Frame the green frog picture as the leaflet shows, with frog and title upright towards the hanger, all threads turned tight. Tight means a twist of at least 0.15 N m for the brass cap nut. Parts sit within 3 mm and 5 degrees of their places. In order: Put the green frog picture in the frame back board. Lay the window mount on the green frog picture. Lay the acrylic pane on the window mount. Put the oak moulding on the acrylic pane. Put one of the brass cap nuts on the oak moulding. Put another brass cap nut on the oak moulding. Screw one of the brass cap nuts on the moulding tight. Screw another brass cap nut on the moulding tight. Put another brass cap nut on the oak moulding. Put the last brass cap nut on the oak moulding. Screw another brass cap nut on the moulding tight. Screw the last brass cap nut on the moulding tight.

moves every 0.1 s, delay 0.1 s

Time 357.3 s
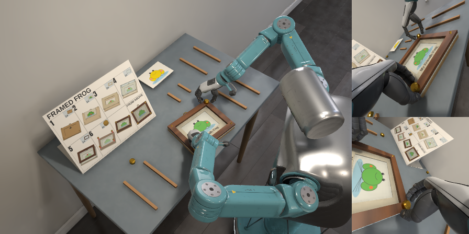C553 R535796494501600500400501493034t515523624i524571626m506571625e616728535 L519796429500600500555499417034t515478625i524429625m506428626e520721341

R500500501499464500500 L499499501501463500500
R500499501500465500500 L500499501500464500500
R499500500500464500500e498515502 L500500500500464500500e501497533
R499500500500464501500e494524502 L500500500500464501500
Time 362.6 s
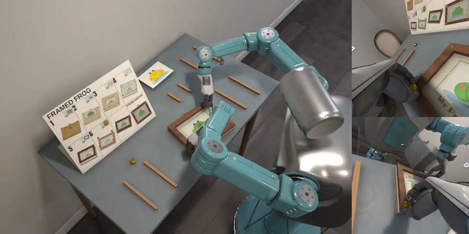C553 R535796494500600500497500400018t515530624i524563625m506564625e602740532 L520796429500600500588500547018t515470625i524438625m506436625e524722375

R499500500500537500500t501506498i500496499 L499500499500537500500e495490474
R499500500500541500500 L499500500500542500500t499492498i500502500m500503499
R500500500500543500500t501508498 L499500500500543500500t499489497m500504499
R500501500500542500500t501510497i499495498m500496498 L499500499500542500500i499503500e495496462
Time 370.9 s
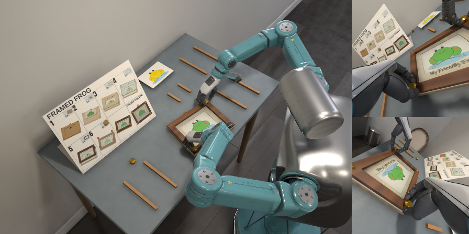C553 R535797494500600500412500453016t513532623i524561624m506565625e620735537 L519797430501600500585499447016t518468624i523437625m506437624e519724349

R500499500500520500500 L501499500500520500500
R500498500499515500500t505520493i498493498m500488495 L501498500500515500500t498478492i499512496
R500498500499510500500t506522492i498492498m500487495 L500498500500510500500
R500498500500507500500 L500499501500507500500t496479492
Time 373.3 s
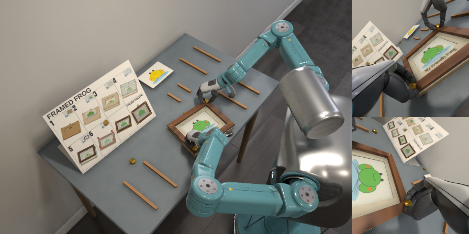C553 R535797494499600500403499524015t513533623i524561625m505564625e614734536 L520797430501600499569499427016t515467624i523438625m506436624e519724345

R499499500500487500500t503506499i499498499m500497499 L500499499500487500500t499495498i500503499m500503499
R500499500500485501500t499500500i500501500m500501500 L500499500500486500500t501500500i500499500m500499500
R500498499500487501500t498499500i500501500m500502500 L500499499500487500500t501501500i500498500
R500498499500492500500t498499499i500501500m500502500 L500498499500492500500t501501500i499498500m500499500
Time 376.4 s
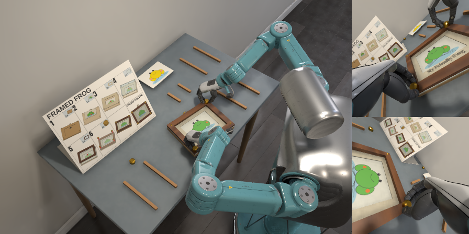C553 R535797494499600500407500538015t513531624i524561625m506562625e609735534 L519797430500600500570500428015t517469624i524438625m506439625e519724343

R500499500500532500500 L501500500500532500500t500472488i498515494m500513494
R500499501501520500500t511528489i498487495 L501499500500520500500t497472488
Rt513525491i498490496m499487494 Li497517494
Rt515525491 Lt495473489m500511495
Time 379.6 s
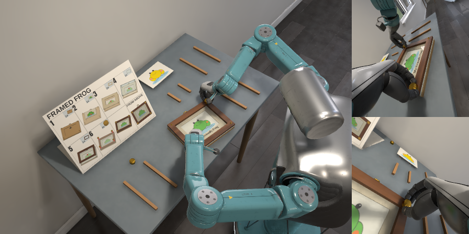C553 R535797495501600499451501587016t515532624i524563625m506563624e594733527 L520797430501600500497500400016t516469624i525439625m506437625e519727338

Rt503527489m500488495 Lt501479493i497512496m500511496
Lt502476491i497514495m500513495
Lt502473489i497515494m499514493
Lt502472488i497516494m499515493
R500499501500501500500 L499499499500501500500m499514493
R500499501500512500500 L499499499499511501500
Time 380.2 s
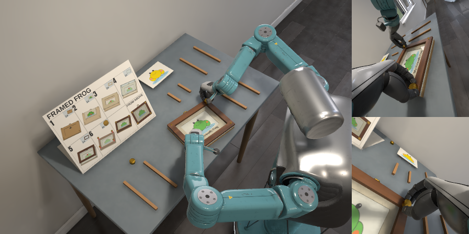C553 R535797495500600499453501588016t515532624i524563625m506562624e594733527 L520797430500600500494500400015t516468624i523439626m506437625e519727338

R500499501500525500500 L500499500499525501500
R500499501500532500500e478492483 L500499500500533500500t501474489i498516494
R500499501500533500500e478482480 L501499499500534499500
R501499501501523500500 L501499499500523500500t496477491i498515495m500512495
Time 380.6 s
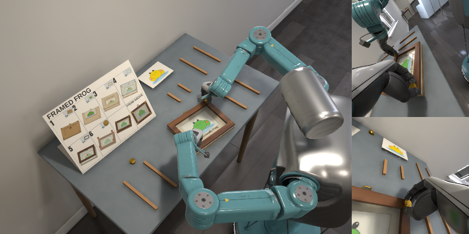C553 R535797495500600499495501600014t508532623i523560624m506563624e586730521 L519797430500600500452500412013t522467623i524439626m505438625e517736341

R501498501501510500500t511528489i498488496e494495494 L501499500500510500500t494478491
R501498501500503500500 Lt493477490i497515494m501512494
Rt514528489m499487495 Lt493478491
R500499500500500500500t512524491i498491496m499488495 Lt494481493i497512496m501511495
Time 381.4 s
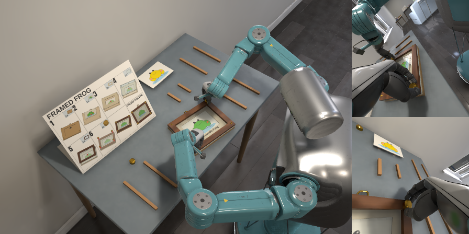C553 R535796495500600500484500599019t508529624i524562625m507565625e586728521 L520796430500600499464499407016t521469624i525438626m504436626e517735340

R500498500500491500500t500499500i500502500m500502500 L500497500500491500500t501502500i500498500m500498500
R500497500500496500500t500496500i500504500m500504500 L500497500t500504500i500495500m500496500
R501496500t504492500i500508500m500507500 L499496500t497508500i500489499m501491499
R502496501500499500500t506494500m500505500 L499496501500499500500t495507500i499492499m502493499
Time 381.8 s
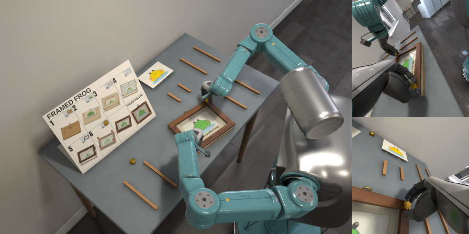C553 R535795495500600500478500598028t509525624i524566625m507569625e588728522 L520795430500600500469500405026t521473624i525433626m504432626e518733339

R502497501500492500500i500504501 L499497501500491501500m502497500
R501499500500484500500t503500501i500502501e512494507 L500499501500482501500t497502500i499500500
R501500500500477500500t502500501 L500499500500475500500
R500500500500473500500 L500499500500470500500t498501501
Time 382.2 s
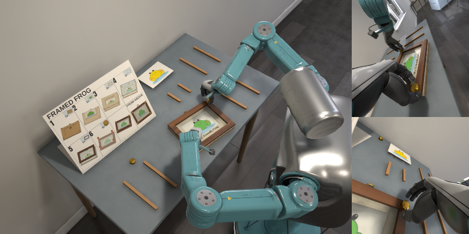C553 R536794495500600500452500588034t514522624i524571626m507572625e593726525 L519794430500600499498499400034t516477624i524429625m506428625e519726338

R500500500500472500500 L501500500500468500500e504482502
R500500500500471500500 L501500500500467499500e499504501
R500500500500469500500 L499500500500465500500
R500499500500467500500 L499499501501463501500
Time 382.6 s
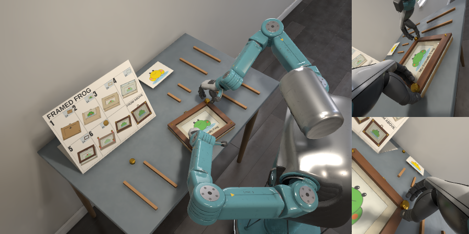C553 R536794495501600500422500563035t515522625i524571626m507572625e604728531 L519795430501600499540498409034t515478625i524429625m506428625e519724339

R501500501499468500500e531503512 L500499501501463501500
R500500500499473500500 L500499501501468500500
R500500500500479501500 L500501500500476500500
R500504500500489500500 L500504500500488500500
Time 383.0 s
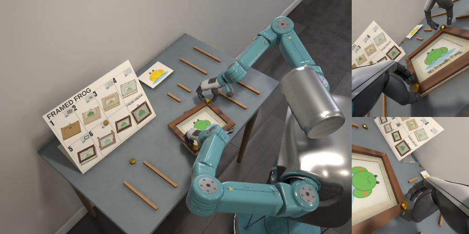C553 R536795495500600501403500525035t515522625i524571626m507572625e614729535 L519795430500600500579500438034t515478625i524429625m506428625e519724347

R500506500 L500505500500496500500
R500505500500500500500 L500505499
Rt501505500i500495500m500497501 L500503500t500495500i500503500m500504500
R500501500t501510500i500489500m500491501 Lt500489500i500509500m500510500
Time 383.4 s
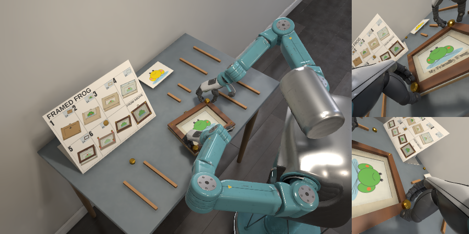C553 R536796495500600500403500524033t515523625i524570626m507571625e615730535 L519796430501600500580499439033t515477625i524430625m506429626e518725348

Rt500512500i500488500m500488500 Lt500488500i500511500m500512500
R500500500t500505500i499493500m500494500 L500501500t500495499i500502500m500503499
Rt500502499i499497499m499498499 Lt501487495i499503498m500504497
Rt501514495i498492497m499493497 Lt503475490i498509496m500508495
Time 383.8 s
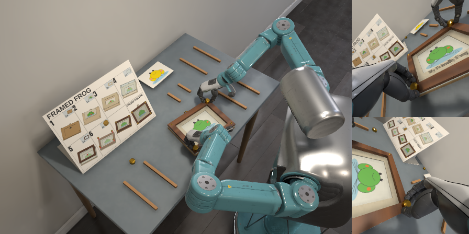C553 R536796495500600500403500524019t515529625i524562626m507564626e615730535 L519796430501600500579499439019t515470624i524436625m506437625e518725348

Rt502524491i498487495m499488494 Lt503471488i498512496m500511495
Rt503526491i497486495m500488495 Li498512496
Rt503526490i497485495m500488495 Lt503472489i498513496m499513495
hold
Rt502527489m499488494
Rt502526490
Rt502524491i497487495m499489495 Lt502476491i498510497m500511496
R500500501500504500500 L500498500500505500500t501481493i499508497m500509496
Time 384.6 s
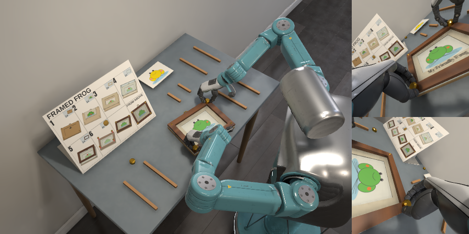C553 R536796495500600500403500524015t515531624i524561626m506562625e615730535 L519797430500600500579500439016t516468624i524437625m506437625e518726348

R500500501500517500500 L500499500499517500500
R500500500500529499500 L500499500499528499500i499509497
R500499500500533499500e470493488 L500499500500533499500i498510497m500508497e502496479
R500499500500530500500t508524491m500487495 L501499500500530500500t498479492i498512496m500509496
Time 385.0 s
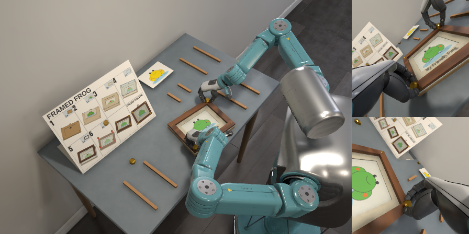C553 R536797495500600500414500551015t510532624i524560625m506563625e606729532 L519797430501600499558499419015t519467624i524435625m505438624e519725341

R500499501500517500500t511525490m500486494 L501499500500517500500t495477491i498514496m500509496
R500499500500506500500 L501499500500506500500t493475489i498517494m500510495
Lt493474489
Rt514525491
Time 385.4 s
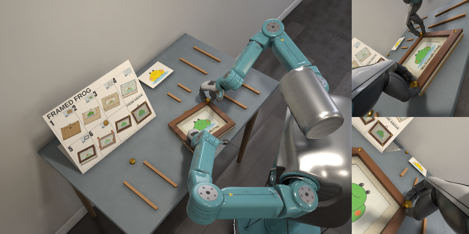C553 R536797495500600500427500568015t507532623i524559625m507563625e602729531 L519797430500600499540499408014t521467623i524435625m505439624e519725340

R500499500500498500500t510517495i499492497m499491496 L501499500500499500500t496483494i498511497m501506497
R500499500500493500500t502504499i500498499m500498499 L501498500501494500500t499496499i500503500m500502500
R500498499500489500500t499500500i500501500m500501500 L501498500501489500500t500501500i500499500m500499500
R500498499500488500500t500499500i499502500m500502500 L501498500500487500500t500501500i500499500m500499500
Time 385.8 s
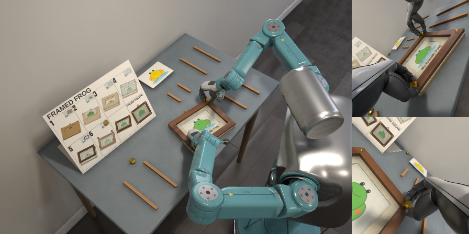C553 R536796495500600500421500561017t507530624i524560625m507564625e605729532 L519796431500600500548500412017t521468624i524434626m505438625e519725340

R500498500500489500500t500499500i499502500m500502500 L500498500500489500500t500502499i500498499m500498499
R500498500500493500500t500499500i500502500m500502500 L500498500500494500500t500502500i500498500m500498500
R500498500t502494500i500507500m500506500 L500498499t499507500i500494500m500493500
R500495500t506492500i500509500 L500495499t496507500i500495500m501493500
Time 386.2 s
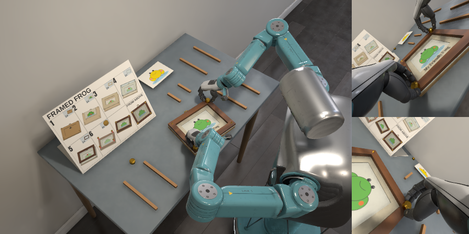C553 R536795495500600500415500552024t507527624i524564625m507568626e608729533 L520795431500600500557500418024t521472624i524430625m505434625e519725342

R501490500t506494500e503491499 L500489500t495506500i500498500m501495500e502491499
R501481500t505498500 L500480500t496503501i500501500e504485497
R500474500 L500475500m501499501e505483496
R500475500 L500476500t499500500e505484497
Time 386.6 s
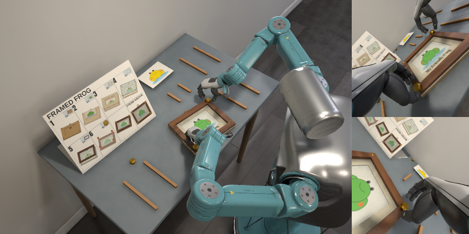C553 R536789495500600500415500552035t514522624i524571625m507572626e609725532 L519789430500600500557500418034t516478624i524428625m506430625e520720341

R500481500 L500481500t499500500
R500491500 L500490500
hold
hold
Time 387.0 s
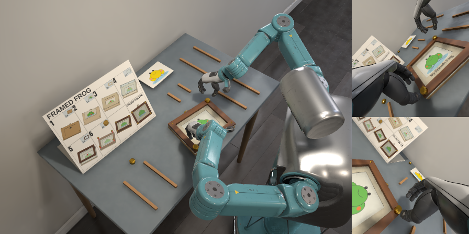C553 R536783495500600500415500552035t514522624i524571625m507572626e610723532 L519783430500600500557500418034t515478624i524429625m507429625e521717340

R500500500
L500500500
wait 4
L500501500
hold
hold
hold
B505501500
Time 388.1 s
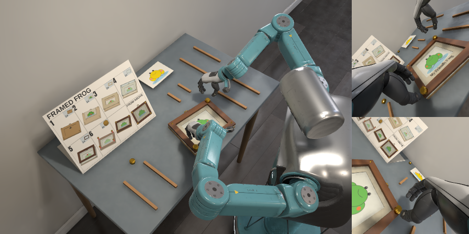C553 R536783495500600500415500552035t514522624i524571625m507572626e610723532 L519783430500600500557500418034t515478624i524429625m507429625e521717340

B517502500
B532504499
B545505499
B553506499
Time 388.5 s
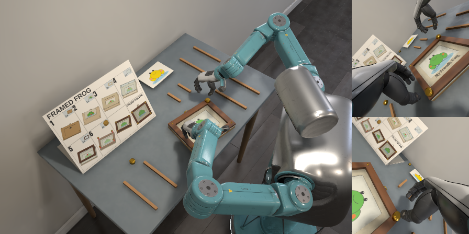C553 R527783497500600500415500552035t514522624i524571625m507572626e598723535 L510783433500600500557500418034t515478624i524429625m507429625e509717343

B556506499
L499500500 B553506499
B546506500
R501500500 B535505500
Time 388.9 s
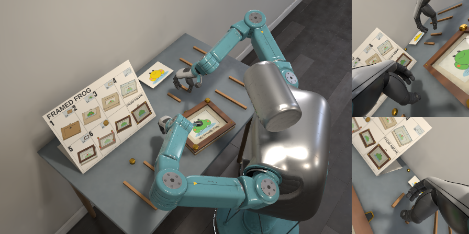C553 R502783503500600500415500553035t514522624i524571625m507572626e575723541 L486783439500600499556499417034t515478624i524429625m507429625e485717349

B521503500
hold
L502498500500500500500
L502499500
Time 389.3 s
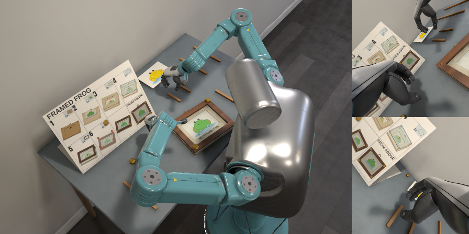C553 R495783505500600500415500553035t514522624i524571625m507572626e570723542 L478783440500600499556499417034t515478624i524429625m507429625e480717350

hold
hold
hold
R489501504500495501500 L493501494501496500500
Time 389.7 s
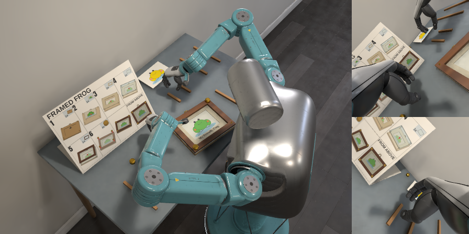C553 R495783505500600500415500553035t514522624i524571625m507572626e570723542 L479783440500600499556499417034t515478624i524429625m507429625e480717350

R476503508500490501500 L485503488501491501500
R466504512501487501500 L478506482501488501500
R459504515501484502500 L474506478501485502500
R456505516501482502500e485504495 L472506477502484502500
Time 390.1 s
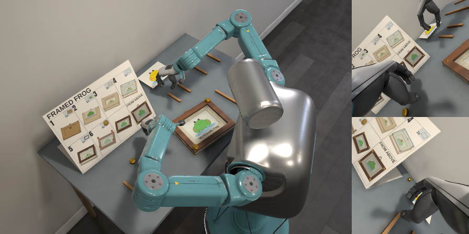C553 R482785510499600501407498536035t514522624i524571625m507572626e566726541 L470785433499600501570502429034t515478624i524429625m507429625e480720344

R456505516500482502500e482502493 L472506478502484502500
R456505516500482503500 L472507477501484502500e502505489
R455505516500482503500 L473507477501484502500e502504490
R455504516500482503500 L477504481501487502500e502504492
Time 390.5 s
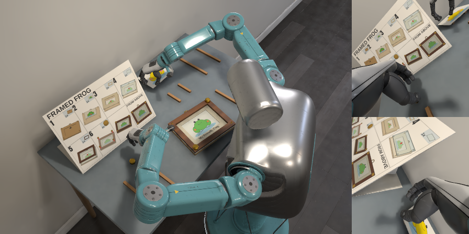C553 R465787516496600500401496512035t514522624i524571625m507572626e557728537 L459788425496600503583505445034t515478624i524429625m507429625e481722338

R456505516500482502500 L482504486500490502500e501503495
R463503513500485503500 L491501493500494501500
R472504510500489502500 L497502497
R484502506500494501500
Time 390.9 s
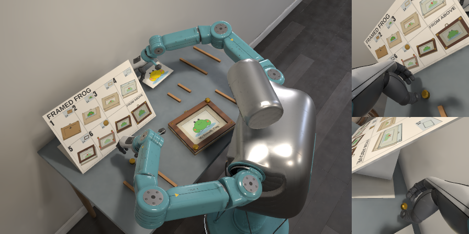C553 R446789523494600499401494487035t514522624i524571625m507572626e544735530 L452789420494600503590507456034t515478624i524429625m507429625e481723336

R494501502500498501500 L500500500
hold
R501500500
hold
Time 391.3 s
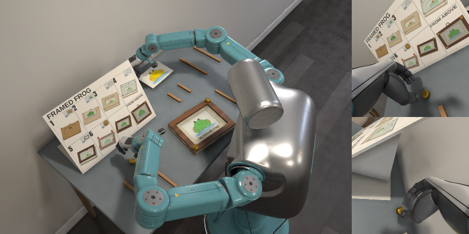C553 R445789523493600499401493485035t514522624i524571625m507572626e543736529 L452789420494600503590507456034t515478624i524429625m507429625e481723336

hold
R500500500
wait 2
R497507502500497500500 L500507500
R494513504500495500500 L500514500
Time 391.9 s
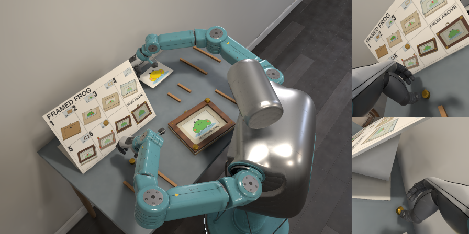C553 R445789523493600499401493484035t514522624i524571625m507572626e543737529 L452789420494600503590507456034t515478624i524429625m507429625e481724336

R491520506500493500500 L499521500
R491522507500492500500 L500524500
R494522506500494500500 L500522500
R496519503 L500518500
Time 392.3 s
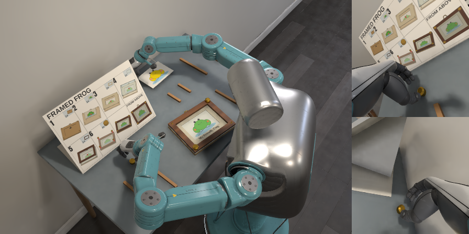C553 R441799526494600498404493473035t514522624i524571625m507572626e537746524 L452799420494600503590507456034t515478624i524429625m507429625e479729338

R498515501501499501500 L500514500
R499512501t501502500i500498500m499496499 L500511500t500497500i500503500m500503500e499503500
R500508501500500500500t501508500i500492500m499494499 L500507500t500495500i500505500m500505500
R500504500t501510500i500491500m500495500 L500503500t500495500m500506500
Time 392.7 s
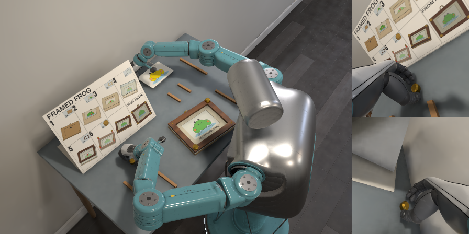C553 R441804527493600498404493472032t515523624i524570625m506569625e536749522 L452804420494600503590507456031t515476624i524430625m507430626e479731338

Rt500503500i500495500m500496500 Lt500495500i500505500m500506500
Ri500497500m500496500 L500501500t500495500i500505500m500505500
Rt500501500i500499500m500499500 Lt500498500i500502500m500501500
R500501500t501506499i499497499m500499499 Lt500496499m500502499
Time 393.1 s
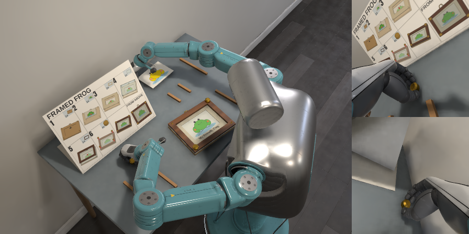C553 R441804527493600498404493473021t515528624i524564626m506564625e535749522 L452804420494600503590507456020t515472625i524436625m507437626e479732339

Rt501510498i499495499m500498499 Lt500492498i499502499m500504498
Lt501489497i499504499m500505498
Rt501510498i499493498m500496499
Li499505498m499506498
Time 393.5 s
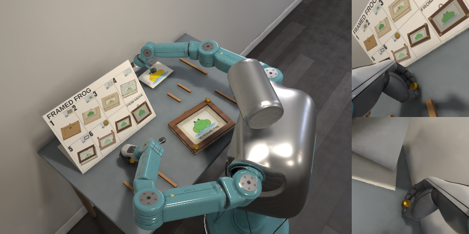C553 R441804527493600498404493473018t515530624i524563626m506563624e536749522 L452805420494600503590507456018t516470624i524436625m507437625e479732339

hold
R500498500t501510497 L499497500
R501493500 L499492500t500490497i499505499m500505498
R510480502 L500479500
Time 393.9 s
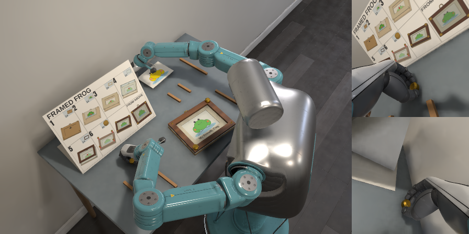C553 R441802526493600498404493472017t515530624i524563625m506562624e536748522 L452802420494600503590506456017t516470624i524436625m506438625e479731338

R522468503 L500466500
R532463502500499500500e535473532 L497462500500498500500e505478497
R535466498500497499500e536475527 L494467500500494500500e504480502
R532477493500491499500e528487519 L494481500500488500500e501488509
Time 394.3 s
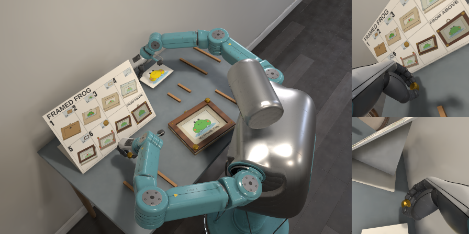C553 R453789527493600499405493471017t515530624i524563625m506562624e550738535 L451789420494600503591507460017t515470624i523437625m506438625e481723337

R527487489499484500500e520497512 L496492501500484500500e497494514
R525494487499481500500 L497497501500482501500e496497518
R526498485500481499500 L497498500500482501500
R526498483500480499500 L496498500500482500500
